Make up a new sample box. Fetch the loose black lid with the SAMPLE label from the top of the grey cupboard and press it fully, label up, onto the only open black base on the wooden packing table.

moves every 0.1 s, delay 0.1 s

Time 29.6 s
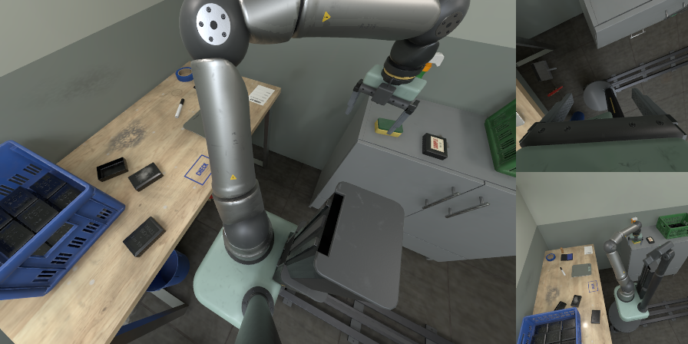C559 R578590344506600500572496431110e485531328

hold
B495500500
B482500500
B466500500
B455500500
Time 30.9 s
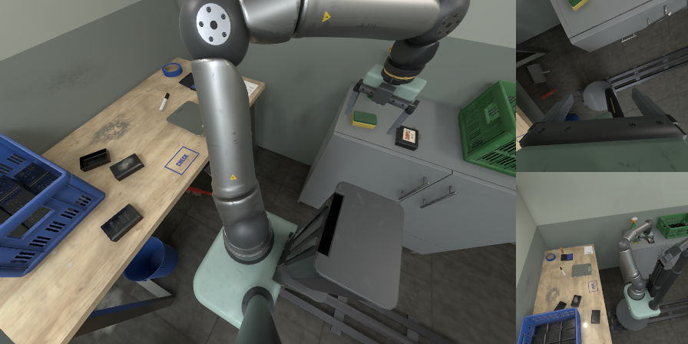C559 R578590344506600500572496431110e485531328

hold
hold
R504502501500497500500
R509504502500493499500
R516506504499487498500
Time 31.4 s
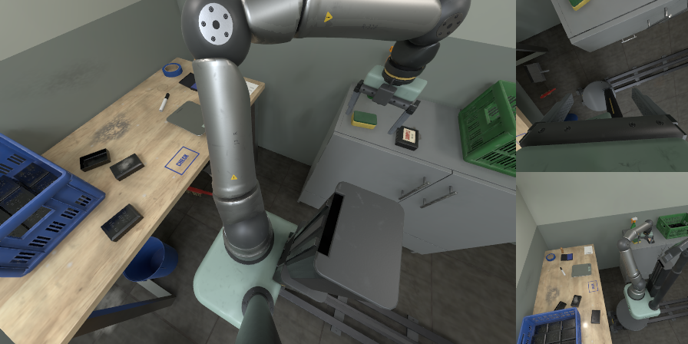C559 R579590344507600500575495434110e485531328

R520508505499482497500
R523509505499479497500
R523509504499477496500
R523509505499476496500
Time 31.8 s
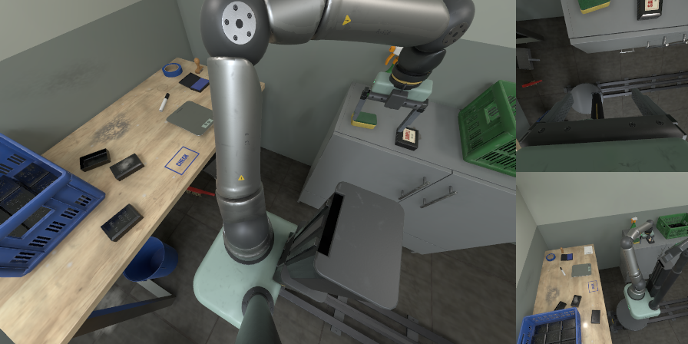C559 R588594346510599501590491457110e492530327

R521508505498475496500
R520507504498475496500
R519507504498476496500
R519507503498476495500
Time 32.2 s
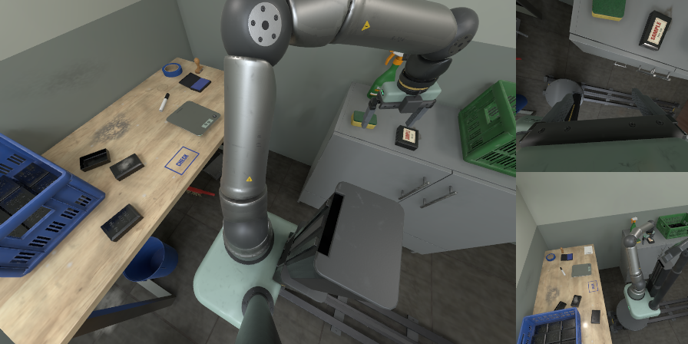C559 R597598348515599503599485494110e500530326

R519507503498475495500
R518506503498476496500
R518506503498476496500
R518506503498476495500
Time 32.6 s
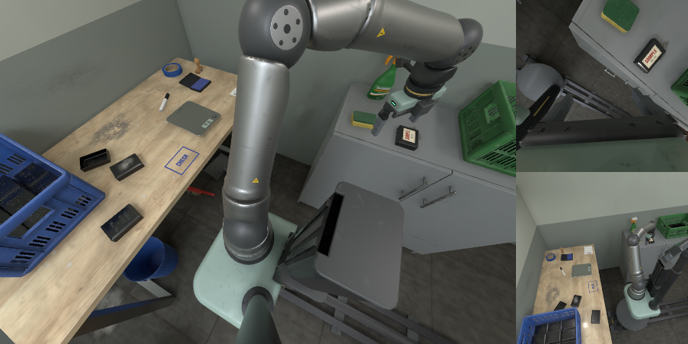C559 R605601350520598506593479531110e506530324

R518505502498476495500
R517505502498476495500
R517506502498475495500
R517506503497476495500
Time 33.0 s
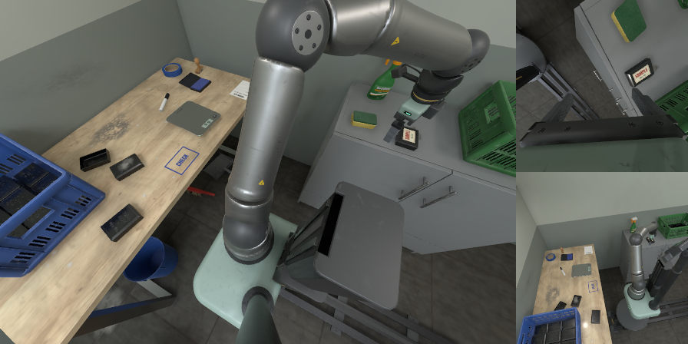C559 R613603351524596512573474563110e512530323

R517505503497476495500
R517505503498476494500
R517506503498476494500
R516506504497476494500
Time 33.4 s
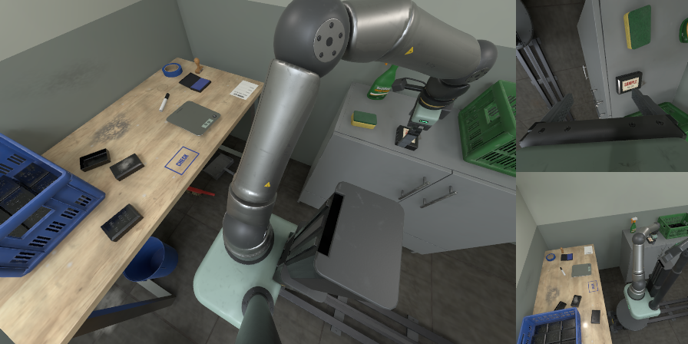C559 R622606352527595518538473588110e520531321

R516506505497476494500
R516507505498476494500
R516507505498476493500
R516507505498476493500
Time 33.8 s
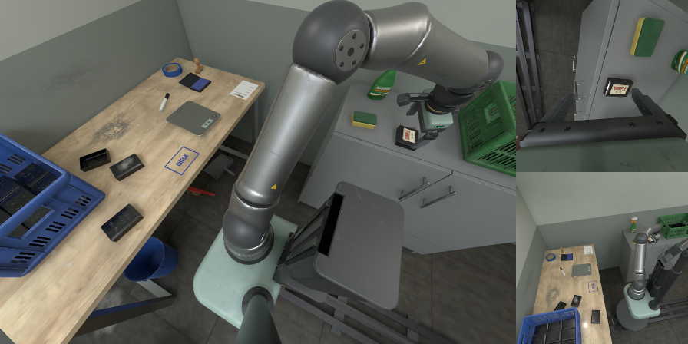C559 R628609354528593523505474596110e525533320

R516507506497476493500
R516508506497477493500
R516508506498477492500
R517508507499476492500
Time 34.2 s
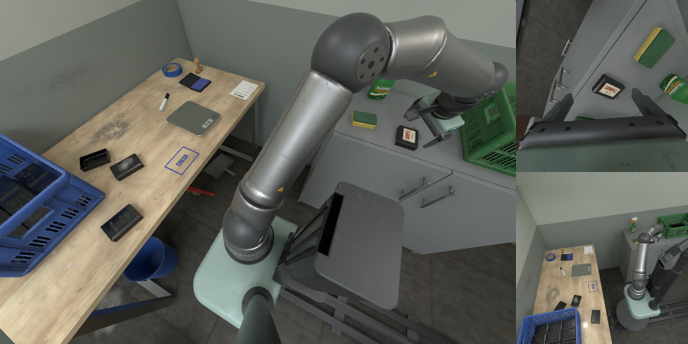C559 R635612357528591530468480593110e533535318

R517509508498476492500
R517509508498477492500
R518509508498477492500
R520510509499476492500
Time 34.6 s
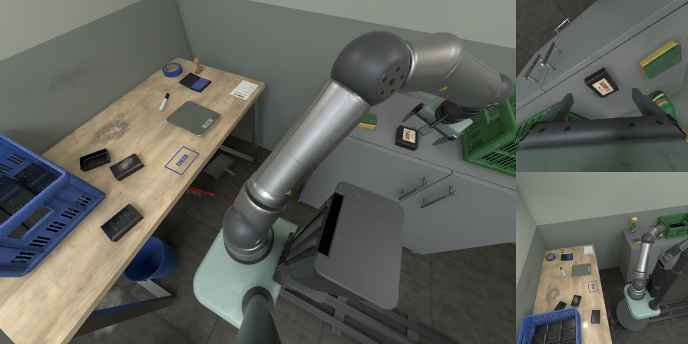C559 R643616360527589537435488575110e541539317

R520511510499477492500
R521511510499480492500
R521511510500484493500
R519511508500491496500
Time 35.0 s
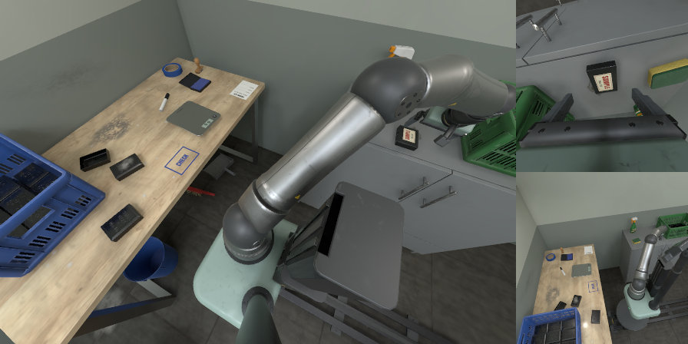C559 R652621365524587544413498550110e552547315

R515508506
R508504504
hold
R500500500
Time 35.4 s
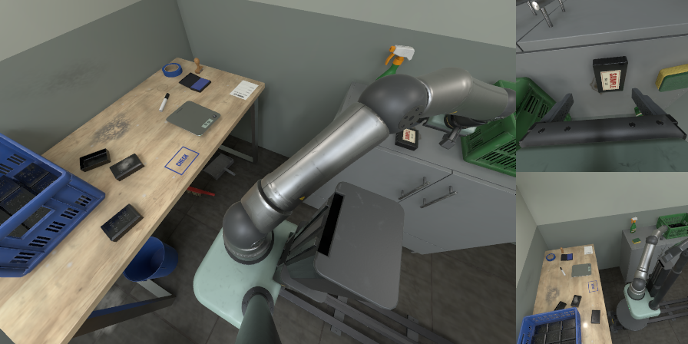C559 R657623367523586545411500546110e558554316

hold
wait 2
R499502502
R498505506500500500492
R497511510
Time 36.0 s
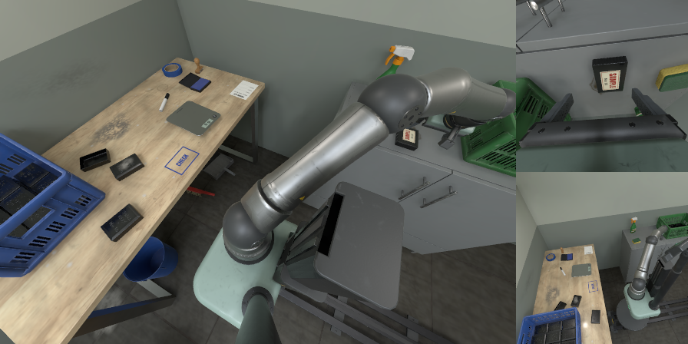C559 R657625368523586545411500546110e558554317

R497515513500499500485
R497520515
R497524514500500500497
R498524510500500500500
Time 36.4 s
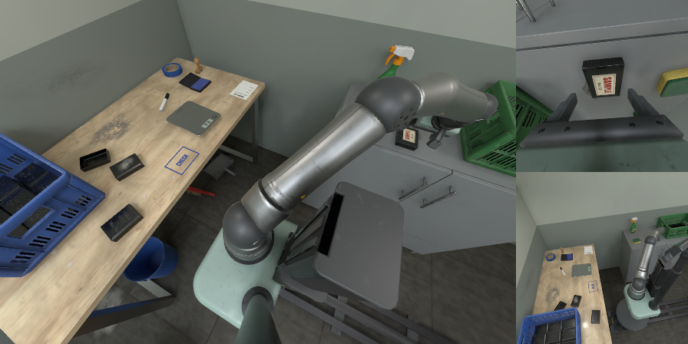C559 R655632373523586545411500545092e559556319

R500520506
R501515503
R501509501
R500505500
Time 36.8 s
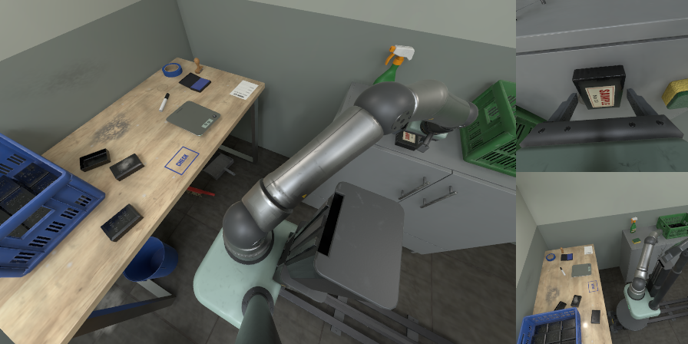C559 R655640376523586545411500545092e561560321

R500503501
hold
hold
R500500500500500500477
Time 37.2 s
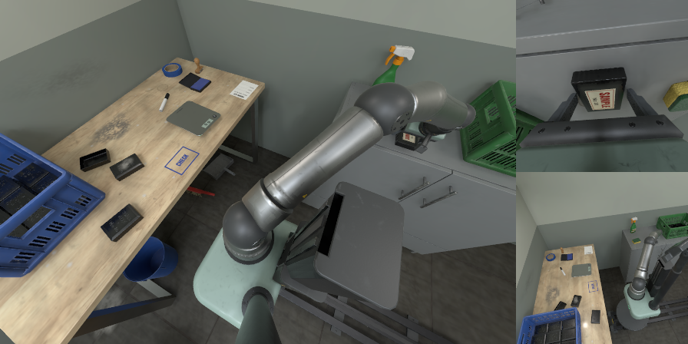C559 R655641376523586545411500545092e561561321

hold
hold
hold
hold
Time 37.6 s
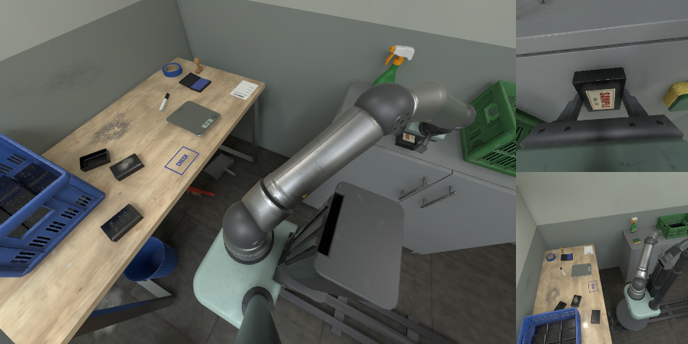C559 R655641376523586545411500545071e561561321

R500496499
R499490499
R499482497
R498476495
R496473492
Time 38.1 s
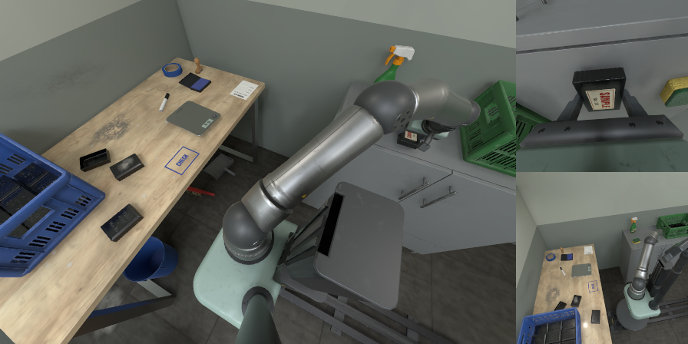C559 R655637375523586545411500545071e560559320

R495476490
R496483491
R497490494
R498495498
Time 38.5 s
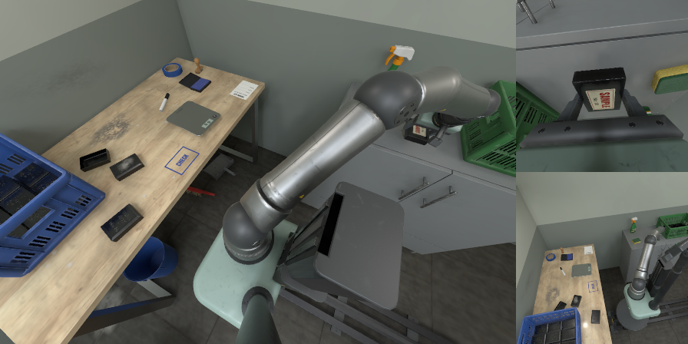C559 R653626372523586545411500545071e557553318

hold
R500500500
hold
R499500499
R489498497500499500500
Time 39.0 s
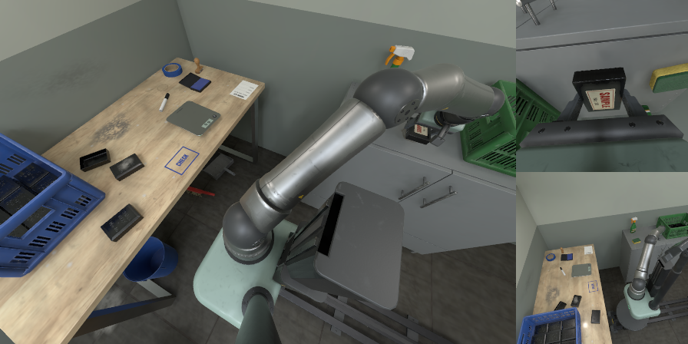C559 R653625371523586545411500545071e556552317

R477494495500498500500
R459489491499497501500
R445488489498496501500
R435486489498494501500
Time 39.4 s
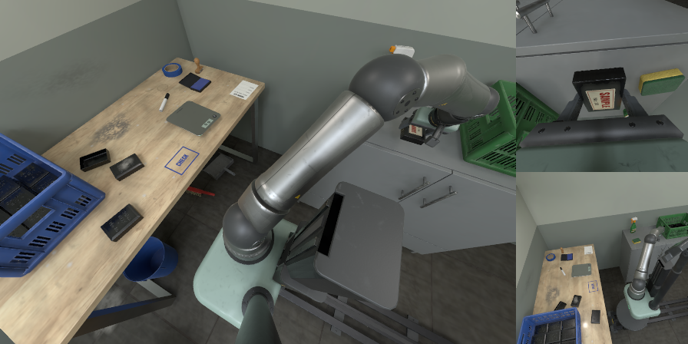C559 R643623368521586546410500543071e548544315

R430488491498492501500
R428490495498490501500
R427491501498489501500
R427494507498487501500
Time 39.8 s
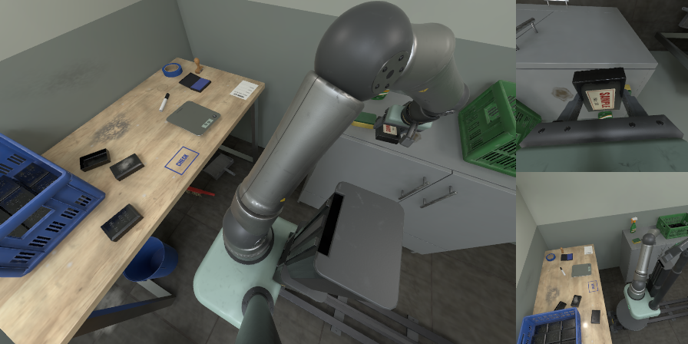C559 R609617365515588546405500530071e523526303

R427497512498485501500
R429501516498484501500
R428502519498483501500
R428503520499481500500
